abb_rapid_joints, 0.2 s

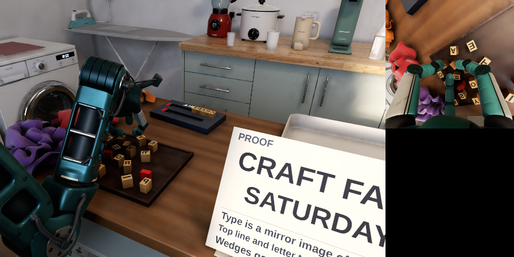R joints 3 10 139 29 -88 164, 481 67 76, 37 21 -91, -79 -45 -42, 26, tips 0 -22 153, 18 11 153, -18 11 153. Torso joints 594. Base. Camera 1 -355 406, 79 39 -47, 45 -89 2
MoveAbsJ [3.1,10.3,138.5,29.5,-88.0,164.1], vmax, fine, tool0;
g_MoveTo 26.2;
Set_thumb [0.0,-21.7,152.8];
Set_index [18.4,10.6,152.9];
Set_middle [-18.5,10.7,152.6];
Set_torso [593.6];
Set_base [0.0,0.0,0.0];

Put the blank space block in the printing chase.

MoveAbsJ [2.9,10.2,138.4,29.3,-87.9,163.8], vmax, fine, tool0;
g_MoveTo 26.6;
Set_thumb [0.0,-21.8,152.8];
Set_index [18.8,10.4,153.0];
Set_middle [-18.5,11.2,152.8];
Set_base [0.2,0.0,0.0];
